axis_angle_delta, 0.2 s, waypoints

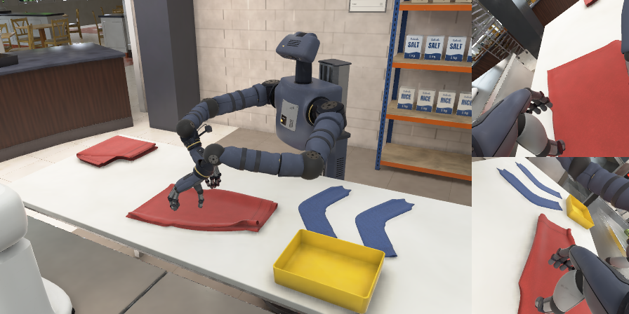R 542 99 72, 0 0 -100, -34 94 0, 66, tips 15 7 124, 21 88 125, 4 89 125, -12 90 122, -28 91 108. L 678 242 76, 0 1 -100, -86 51 0, 65, tips 15 -7 124, 21 -87 125, 4 -88 125, -12 -89 121, -28 -91 108. Base. Camera 1025 1407 783, -38 -83 -41, -90 43 -4

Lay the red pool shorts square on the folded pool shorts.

right position: -0.7 0.2 -1.1; rotation: 0.00 0.00 1.00 4.5; gripper: 6.5; thumb: -0.1 -0.1 0.0; index: 0.0 0.0 0.0; middle: 0.0 -0.1 0.0; ring: 0.0 -0.2 0.0; little: 0.0 -0.2 0.0
left position: 1.2 -0.9 -0.9; rotation: 0.00 0.00 -1.00 7.5; gripper: 6.5; thumb: 0.0 0.1 0.0; index: 0.0 0.0 0.0; middle: 0.0 0.1 0.0; ring: 0.0 0.1 0.0; little: 0.0 0.2 0.0
